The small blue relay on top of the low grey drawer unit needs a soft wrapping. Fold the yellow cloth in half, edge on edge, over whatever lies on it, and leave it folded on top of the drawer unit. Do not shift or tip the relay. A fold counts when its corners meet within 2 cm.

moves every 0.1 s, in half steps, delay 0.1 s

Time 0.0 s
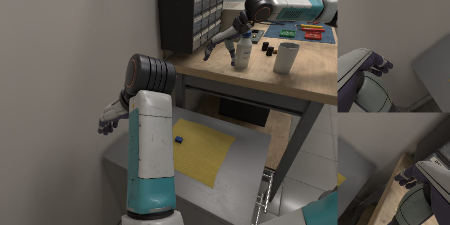C538 R548579435500600500414500551093t515490622i521603619m504605623r487605619l472601598e651539431 L470587342500600500586500450093t515510622i521397619m504395623r487394619l472398598e498585261

hold
R501494499 L500494500
R501482499e501488499 L501480499e508490506
R501466499e501464499 L501464499e515476508
R501452499501500501500e503444500 L501452499501500501500e515464508
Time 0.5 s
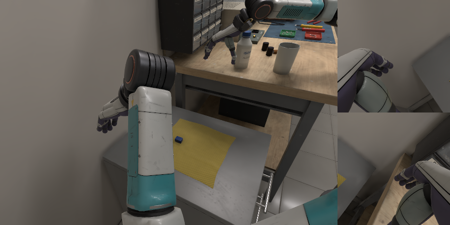C538 R548576435500600500414500551093t515490622i521603619m504605623r487605619l472601598e651539431 L470584342500600500586500450093t515510622i521397619m504395623r487394619l472398598e498584262

R501446499e503444500 L501448499e511462509
R500448500e499464499 L500450500e510462510
R501456501e497482497 L500458500e510462507
R500462500e497488497 L500462500e510464502
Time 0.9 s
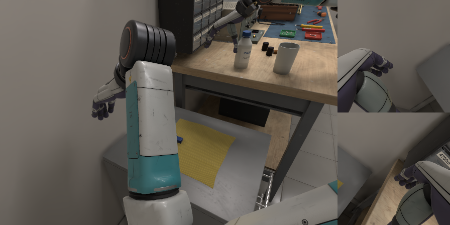C538 R548565435499600500414499551093t515490622i521603619m504605623r487605619l472601598e652528431 L470573342500600501586501450093t515510622i521397619m504395623r487394619l472398598e501576264

R500462500e496484498 L500460500e510464505
R500464500e497480497 L500462500e510464505
R500462500e497478497 L500464500e511464503
R500462500e496476498 L501462499e513464505
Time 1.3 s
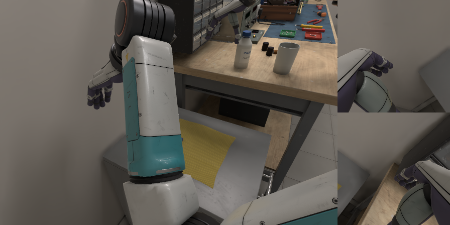C538 R548557435499600500414499551093t515490622i521603619m504605623r487605619l472601598e651524430 L470564342500600500586501450093t515510622i521397619m504395623r487394619l472398598e503568265

R500466500e497474497 L501468499e514468503
R501482499e499478496 L500482500499500499500e515476502
Re499490499 Le511492503
R500500500499500499500
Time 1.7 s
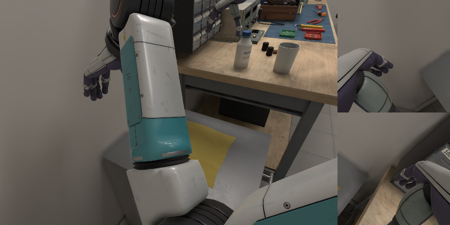C538 R548551435500600500414499551093t515490622i521603619m504605623r487605619l472601598e651519430 L470559342500600500586500450093t515510622i521397619m504395623r487394619l472398598e506561265

hold
hold
hold
R502512485t500503500i500498501m500497500r500497500l500498501 L516510499t500497500i500502501m500503500r500503500l500502501
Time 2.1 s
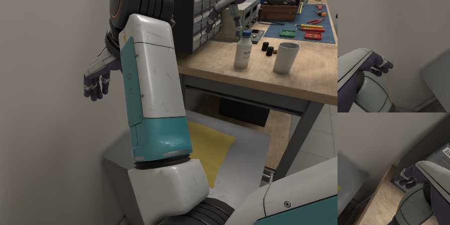C538 R548551435500600500414500551093t515490622i521603619m504605623r487605619l472601598e650519430 L470559342500600500586500450093t515510622i521397619m504395623r487394619l472398598e506561266

R503530470501500501500t500506500i500495502m500494500r500494500l500496502 L533526500501500501500t500494500i500505502m500506500r500506500l500504502
R504544458t500509500i500492502m500491500r500491500l500494503 L548538499t500491500i500508502m500509500r500509500l500506503
R506554448500500503500t500510500i500490503m500490500r500490500l500494503 L559546499t500490500i500510503m500510500r500510500l500506503
R506562442t500511500i500491502m500489500r500490500 L565552500501502501500t500489500i500509502m500511500r500511500
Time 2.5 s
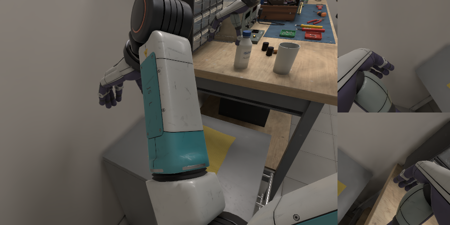C538 R549559428499600500414499551084t515498622i521597621m504598623r488597620l472596601e651521429 L478566342500600501586501450084t515502622i521403621m504403623r488402620l472404601e510565264

R506566439500502503500t500511500i500493502m500489500r500490500l501495502 L569556501t500489500i500507502m500511500r500511500l501505502
R507568437t500510500i500492501m500489500r500489500l501494503 L571558500503500500500t500490500i500508501m500511500r500511500l501506503
R507570437t500508500i500491500m500489500r500489500l500494502 L571558500t500492500i500509500m500511500r500511500l500506502
R505572441500500503500t500506500i500490500m500490500r500490500l500493502 L568562500501500501500t500494500i500510500m500507500r500510500l500507502
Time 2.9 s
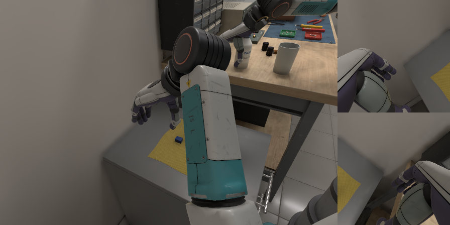C538 R550574414498600500414498551059t515511622i521586623m504584623r488584620l472590604e652530426 L493579342499600502586502449059t515489622i521414623m504417623r488416620l472410604e520573258

R506572442t500505500i500491500m500495500r500496500l500492502 L568564500501502501500t500495500i500509500m500505500r500504500l500508502
R508574444t500505500i500496500m500497500r500497500 L568564500t500495500i500504500m500504500r500503500
R506576448500500503500t500499500m500498500l500495501 L562566499503500500500t500501500m500502500l500505501
R504580455t501508498i500492499m500495499l500496501e507554461 L555572501503500500500t501491498i500508499m500506499l500504501e545516469
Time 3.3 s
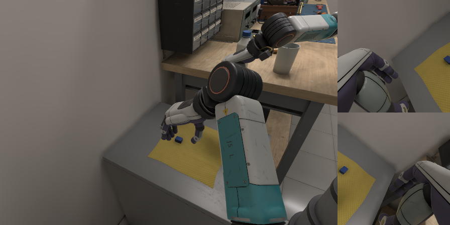C538 R551591402496600500414497551044t515517622i521577623m504576623r488577620l472581606e652544419 L508593342498600503586503448044t515483622i521423623m504424623r488424620l472419606e532579253

R504584458t500498500i500498500m500499500e506550459 L551576499t500502500i500502500m500501500e541512470
R503586465501502501500t500501500m500501500e506548456 L544578497501500501500t500499500e541510473
R503586470500502503500t499500500 L538580500t499501500e539508475
R502578473t500502500 L533574500501502501500e533506480
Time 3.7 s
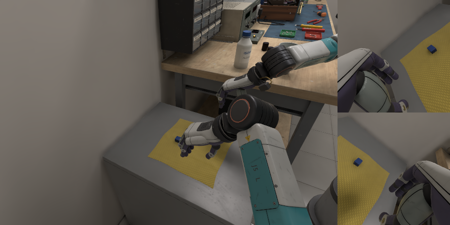C538 R552610393495600500415495552041t515518622i521574623m504575623r488576620l472578607e653556410 L519610342497600504586505448041t515482622i521426623m504426623r488424620l472422607e542582247

R502568479 L525564501503502500500t500499500e527504485
R502554485501500501500 L518552499503500500500e520504489
R503538489 L516538499e514502495
R502520496 L508518500
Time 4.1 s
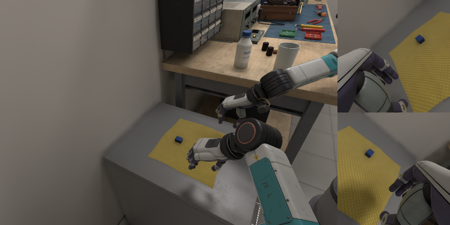C538 R552624389494600501415494552040t515520622i521574623m504575623r488576620l472578607e654563402 L524624343497600506585506448040t515480622i521426623m504425623r488424620l472422607e548583244

hold
hold
R501498499 L501498499
L503498497
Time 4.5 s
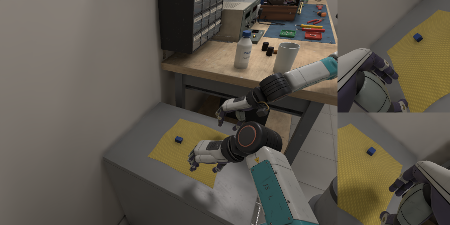C538 R552625388494600501415494552040t515520622i521574623m504575623r488576620l472578607e654564401 L525625343497600506585506448040t515480622i521426623m504425623r488424620l472422607e549583243

L499500499
L494500500
R500498500 L494500500
hold
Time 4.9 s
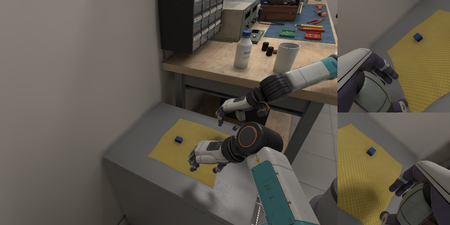C538 R552625388494600501415494552040t515520622i521574623m504575623r488576620l472578607e654564400 L524625342497600506585506448040t515480622i521426623m504425623r488424620l472422607e549583243

hold
hold
R503514497 L503514503
R502532496 L504530507
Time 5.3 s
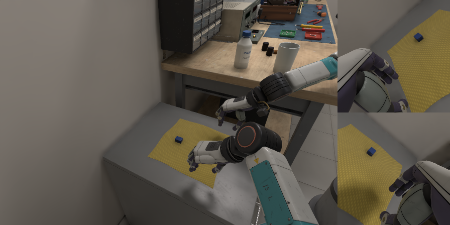C538 R552625388493600501415494552040t515520622i521574623m504575623r488576620l472578607e654564401 L524625343497600506585506448040t515480622i521426623m504425623r488424620l472422607e549583243

R500542497499500501500 L504540507
R500544497 L503544506
R500542497 L503542503
R501536499 L501536501
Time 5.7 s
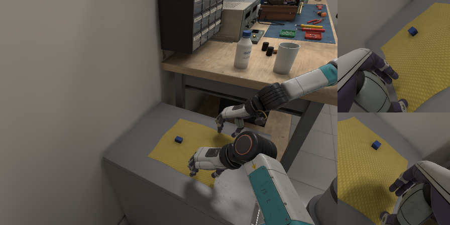C538 R552635388493600500415494552040t515520622i521574623m504575623r488576620l472578607e654567397 L525635344497600506585506448040t515480622i521426623m504425623r488424620l472422607e551584245

R500526500 L500526500
R500518500 L500518500
R500510500 L500510500
R500506500 L500506500
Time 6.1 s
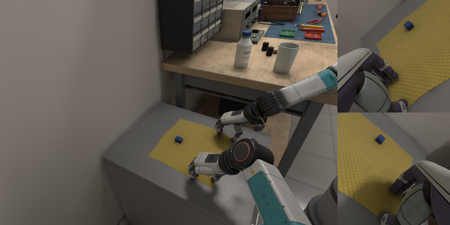C538 R552640388493600500415494552040t515520622i521574623m504575623r488576620l472578607e653569394 L525640344497600506585506448040t515480622i521426623m504425623r488424620l472422607e552584245

hold
R501506501
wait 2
R497504503t500502501i500496500m500497500r500495500l500491501 L496504501t500497501i500503500m500504500r500504500l500509501
R494504505t500504500i500495500m500495500r500494500l500490501 L494504503t500496501i500505500m500505500r500506500l500510501
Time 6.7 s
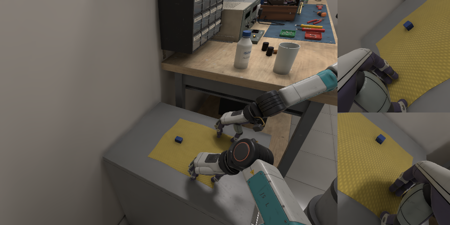C538 R552640388493600500415494552039t515520622i521574623m504575623r488576620l472577607e653569394 L525640344497600506585506448040t515480622i521426623m504425623r488425620l472423607e552584246

R494504505t500504500i500495500m500495500r500494500 L491504503i500505500m500505500r500506500e490500504
R494504505t500504500i500495500m500495500r500494500l501498500 L491504503t501495500i500505500m500505500r500506500l501502500
R494504505t500503500i500495500m500495500r500494500 L491504503t501495500i500505500m500505500r500506500
R494504505t500503501i500495500m500495500r500494500 L494504503t500495500i500505500m500505500r500506500
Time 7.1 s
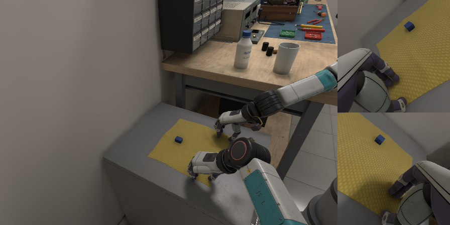C538 R550640388493600500415494552029t515524621i521568623m504569623r488568620l472568608e652569395 L523640345497600506585505448029t515476622i521432623m504432623r488432620l473432608e550584247

R494504505t500503500i500495499m500495500r500494500l500505500 L493504504t500496500i500505500m500505500r500506500l500495500
R494504505t500504500i500494499m500495500r500494500 L493504504t500496500i500506499m500505500r500506500
R496504504t500504500m500495500r500494500 L491504503t500496500i500505499m500505500r500506500
R496502504t500504501i500498500m500495500r500494500l500503500 L493504501t500496500i500504499m500505500r500506500l500497500
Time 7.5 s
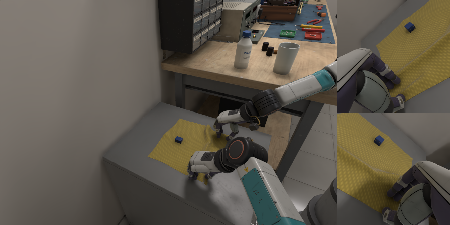C538 R549640389493600500415494552018t515528621i521561622m504562623r488560620l473573608e651570395 L522640346497600506585506448017t515471622i521439622m504439623r488440620l473427608e550584247

R494502505t500503501m500495500r500494500 L494502503t500496500i500501500m500505500r500506500
R494502505t500504500i500499500m500495500r500494500 L493502504t500496500m500505500r500506500
R494502505t500505500i500496499m500495500r500494499 L493502504t500496500m500505500r500506500
R496502504i500495499m500495500r500494499 L496500501i500502500m500505500r500506499
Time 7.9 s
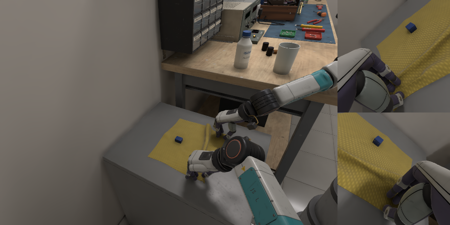C538 R548640390493600500415494552010t515533622i521559622m504556623r488552620l472575608e650570395 L520640347497600506585506448008t515466622i521441622m504445623r488448620l472425608e549584248

Rt500504500m500495500 Lt500496500i500504499m500505500
R500498500t500503500i500497499m500495500r500498500 Li500505499m500506500
Rt500503501i500496499m500495500 L500498500t500496500i500504499
R500496500t500504500 L500496500t500496500i500503499
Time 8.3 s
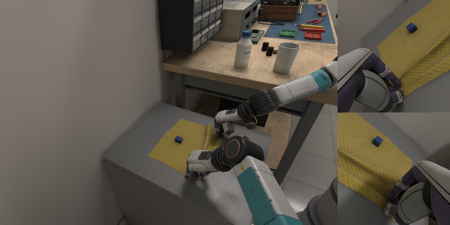C538 R547640390493600500415494552000t516538622i521554621m504550623r488548619l472575608e649570395 L520640347497600506585506448000t515462622i521445621m504451623r488452619l472425608e549584249

R499492501t499504500 L500492500t500496500i500504499
R499486501t499505500i500496499 L497486500t500495500
R493476504t500505500 L493478504t500495500
R488468508t500506499e489492518 L487470509t500494500i500504499
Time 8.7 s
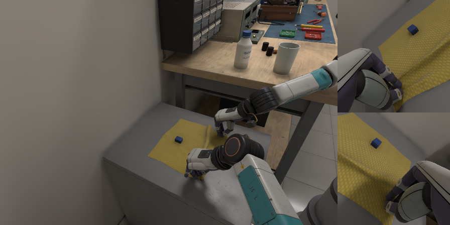C538 R547638391493600500415494552000t515540623i521551620m504548623r488548619l472575608e650570396 L520638347497600506585506448000t515459623i521448620m504452624r488453619l472425608e549584248

R481464512t500507499e485490522 L481462512t500494499m500501499
R477464513t500502498i500501500m500503499r500504500 L478462515t500492497m500503499
R486476508t500502498 L484476509t502479490i499510496m501507496
Rt500502499 Lt500498499i499500500m500498499r500496500
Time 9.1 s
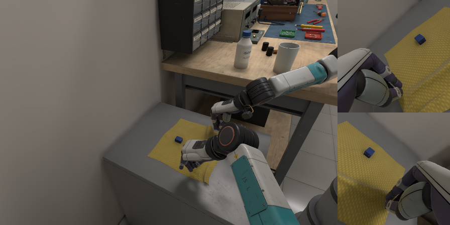C538 R543630393493600500415494552000t515542623i522552620m504550623r488549619l472575608e647568400 L516630350497600506585506448000t515457623i522449620m504452624r488453619l472425608e545584250

Rt501514495i499494498m500497499 Lm500497499
R500500500t501507498i499497499m500499500 L501500499i499500500
Rt501504499 Lt502487494i499507497m500503498
Ri500498500
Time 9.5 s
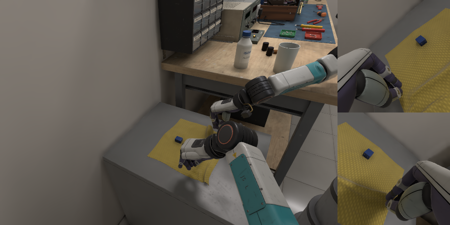C538 R543630393493600500415494552000t514543622i521552620m504551623r488551619l472575608e646568400 L515630350497600506585506448000t515457623i521447620m504449623r488449619l472425608e545584251

Rt501504498 L503500500t501492496i500504498m500502499
Lt501496498i500502499m500501500
hold
hold
R509496492t500503499i500499500m500501500r500501500 L513496493t501497499i500502500m500500499r500499501
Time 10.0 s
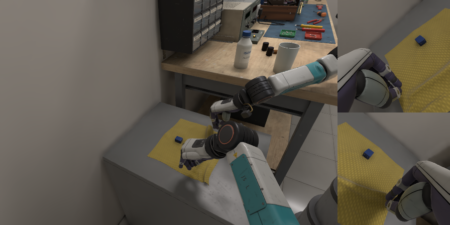C538 R543630393493600500415494552000t515543622i521552620m504551623r488551619l472575608e646568400 L516630350497600506585506448000t514456622i521447620m504449623r488449619l472425608e545584251

R519494482500500497500t500495500i500506502m500507501r500504500l500501500 L525494485499500499500t500505500i500494502m500493501r500496501l500499500
R523492481499500496500t500484500i500513502m500516501r499515502l500502500 L526492484497500497500t500518500i501485502m499484501r499485502l500498500
R518492484t501479500i501520502m500522501r499521501 L523494487t500523500i501482502m500479500r498479500e502498490
R509496492t500483500i499515501m500514499r500516500 L513498493i500485501m501486499r500485500
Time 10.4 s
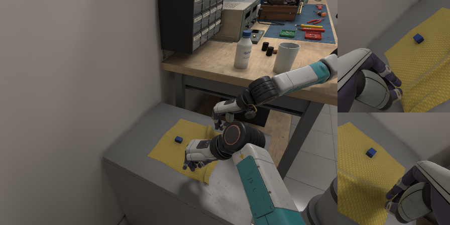C538 R546629390495600500415496552006t515537622i522558622m504558624r487557620l472576608e648567400 L520629347498600505585504448006t515462622i522441622m503442624r487443620l472424608e547584249

R506500497i499510500m500509499r501507499 L504498499i499491500m501490499r501494499
Rt500496500r501505499 Lr501495499
hold
L500500500t501497500m500501500r500502500l500501500
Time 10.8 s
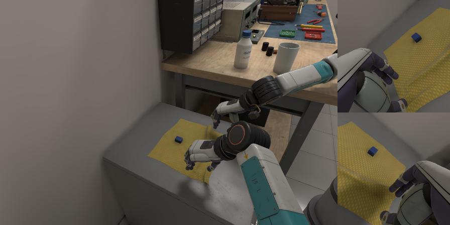C538 R547629389495600499415496552038t515521622i521574623m504574623r488573620l472577607e650567400 L521629347498600505585504448039t514480622i521425623m504426623r487428620l472423607e547584248

R499512499 L503512497t501495500i500504500m500505500r500504500l500504500
R500530500 L509530492
R500540500499500499500 L507538490i500504500
R500540500 L505540493t500497499i500501500
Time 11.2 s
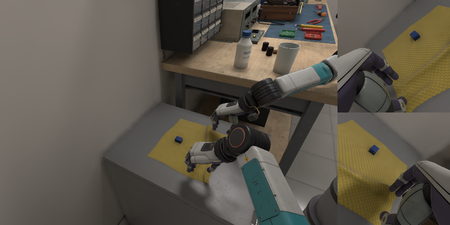C538 R547632389495600499415496552040t515520622i521575623m504575623r488576619l472577607e649568398 L522632346498600505585504448032t515476622i521428623m504429623r487429620l472427607e548584247

R500532500 L503534497t500501500i500499500
R501522499 L500524500t499500500
R503514497 L503514500t500494499i500503500m500502500
R501510499 L501508499t501488497i500506499m500503499r500505500l500505500
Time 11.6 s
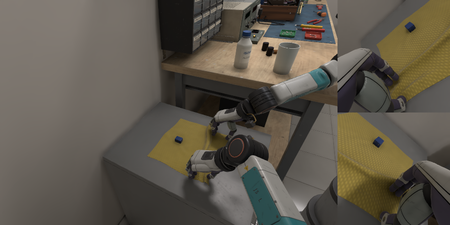C538 R547639390496600499415497552040t515520622i521575623m504575623r488576619l472577607e649570396 L523639345498600505585504448031t515475622i521428623m504430623r487429620l472427607e550584247

L499506501t500502500i500501500m500499500r500502500l500502500
L497502500t500506501m500498500r500499500l501500500
Lt499508502l501499500
Lt500506502
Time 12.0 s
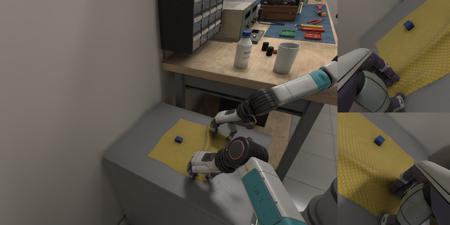C538 R547640389496600499415497552041t515519622i521575623m504575623r488576619l472577607e648570396 L523641345498600505585504448025t515471620i521431623m504431622r487431620l472430607e550584247

R500504500t501502500i500497500m500498500r500499500l500499500 Lt500502501r500501500
R499504501t501506500i500494500m500495500r500496500l500495500 L499502501t501490498i500505500m500503500r500504500l500503500
R496504504i500493500m500494500r500495500 L494504503t502478493i499512498m500506499
R494504505i500493500m500494500r500495500l500494500 L493504504501500501500t504469486i499517495m500510497r500504500l500503500
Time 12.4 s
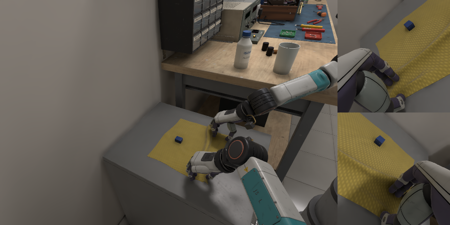C538 R547640390496600499415497552034t515522622i521571623m504572623r488574619l472573607e648571396 L522641346498600505585504448021t516468620i521433623m504431622r487432620l473431607e550584247

R496504504501500501500t500504500i500493500m500494500r500495500l500493500 L494500505t503476488i499515495m500510497r500504500l500504500
R496504504t500504500i500493499m500494500r500495500l500493500 L494500505t502487494i500511497r500504500l500504500
R496504504t500504500i500493499m500494500r500495500l501494500 L493498504m500504499r500503500l500504500
R496504504501500501500t500504500m500494499r500495500 L494498503501500501500t502487493i500514496m500504499r500504500l500504500
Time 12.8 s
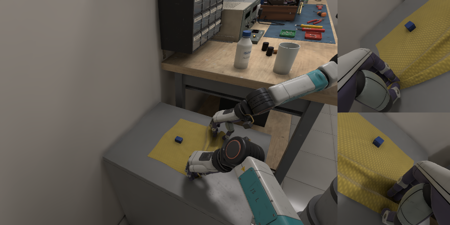C538 R545640391495600499415497552021t515526622i521562623m504564623r488567619l472565607e647571396 L521641347498600505585505448000t517452615i521439621m504441620r487437620l473435607e550585248

R496504504t500504501m500494500r500495500l500496500 L494500503t502486493i499515496m500505500r500504500l500504500
R493504504t500504500i500497499m500495500r500495500 L493500504t502485492i499516495
R496504504501502501500t500504500i500496499m500495500r500495500l500497500 L494498505t502484491i499517495m501505499r500503500l500503500
R497504506t500505500m500495500r500495500l500497500e497500503 Lt502483490i500518494m501505498r500503500l500503500
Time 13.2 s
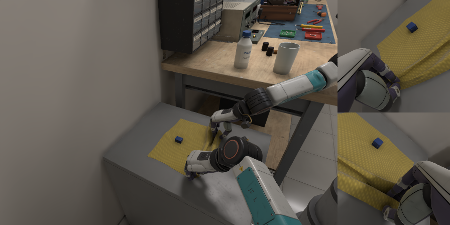C538 R544640391495600499415496552011t515531622i521557622m504557623r488561619l472561608e646571396 L519641347497600506585506448000t517452616i520439622m504443621r487441620l472440607e549584249

R496504504501500501500i500503501m500495500r500495500 L500498500
R496502504t500504500i500501500m500495500r500495500l500497500 L500498500t502482490i500519494m500506498r500502500l500502500
R497502503501500501500t500504500i500497499m500495500r500495500l500497500 L500498500
R497502503t500504500i500498499r500495500l500497500 L500498500t502481490m500506498r500502500l500502500
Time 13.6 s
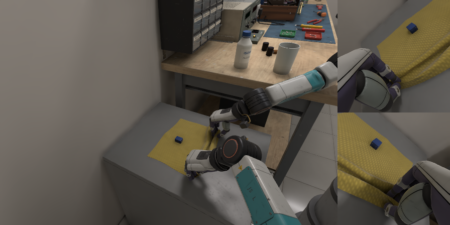C538 R543640392494600500415495553002t515537621i521557621m504550623r488554620l472557608e645571396 L519640348497600506585506448000t518452616i522440622m504445621r487444620l472443608e549585249

R499500501t500504501i500503501r500495500l500496499 L500498500t501480489i498519493m500506498r500502500
R500500500t500505500i500505501r500495500l500495499 Li497520493m500506498r500502500l500502500
R500498500t500506500r500497500l500495499 Lt501480489
Rt500507499i500499500 Lr500501500
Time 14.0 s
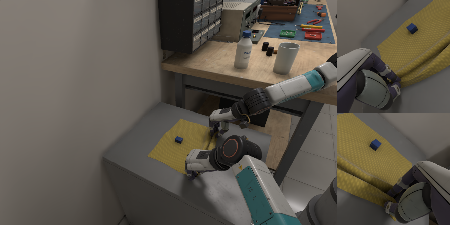C538 R543640392493600500415494553000t515539623i521559622m504549624r488548620l472552607e645572396 L519640348497600506585506448000t518451617i521439622m504446621r487447620l472445607e549585249

Rt500507499i500496499
Rt500507499i500496499
Rt499502499i500496499
hold
R500498500 L500498500
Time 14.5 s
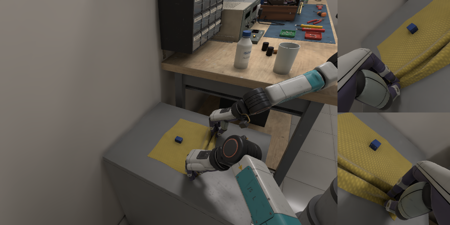C538 R542640392493600500415494553000t516541623i521556621m503550624r488548620l472550606e645571396 L519640348497600506585506448000t517451617i519439622m504446621r487447620l472445607e549585249

R500492500i500496499 L500492500
R499486501i500496499 L499486501e490498498
R497480503i500496499 L496478501e489496500
R496476504i500496499 L494474503e490496501
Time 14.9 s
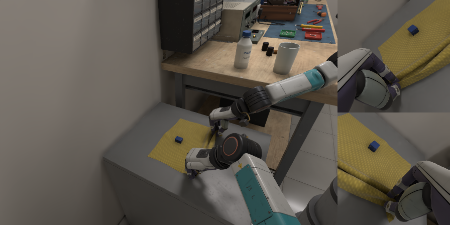C538 R542638392494600500415494553000t515540623i521554621m504549624r488548620l472550606e645571397 L519638348497600506585506448000t517451617i519439622m504446621r487447620l472445607e548584249

R491474505i500496499 L491474505
R490478504i500496498 L491480505
R494488503i500495498 L494488503
Rt501513495m501496498
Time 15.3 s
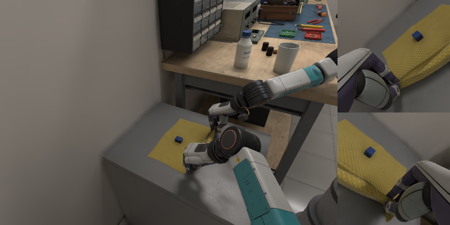C538 R541633393493600501415494553000t515539623i521553620m504549624r488548620l472550606e645570399 L517633349497600506585506448000t517451617i519439622m504446621r487447620l472445607e546584250

Rt503526488i499489496m501492496
Rt505536479i498483493m501489494
Rt505535478 L503500500
Rt505536479i498482492m501488494
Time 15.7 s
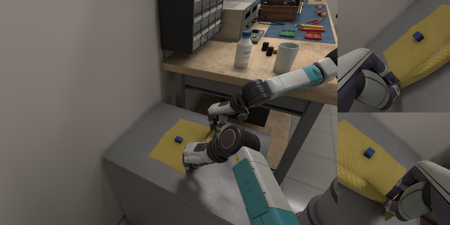C538 R541633394493600501415494552000t516541623i521552620m505549624r488548620l472550606e644570399 L517633349497600506585506448000t517451617i519439622m504446621r487447620l472445607e546584250

L503500500
Rt505536478
hold
hold
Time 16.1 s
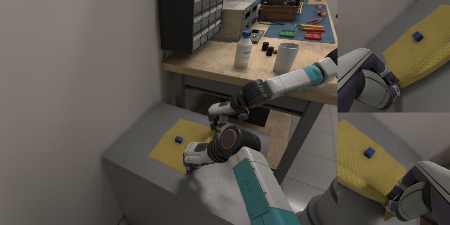C538 R541633393493600500415494553000t515541623i520553620m504548624r488548620l472550606e644570399 L517633349497600506585506448000t517451617i519439622m504446621r487447620l472445607e546584250

hold
hold
hold
R491484505501500501500 L491484505500500503500
R483466511 L481466512
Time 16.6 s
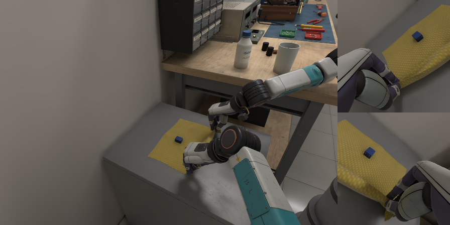C538 R541633394493600500415494553000t515541623i520553620m504548624r488548620l472550606e644570399 L517633349497600506585506448000t517451617i519439622m504446621r487447620l472445607e546584250

R472456517501500501500 L470454520501500504500
R468454521503500503500 L465454524
R478470515 L475470517
hold
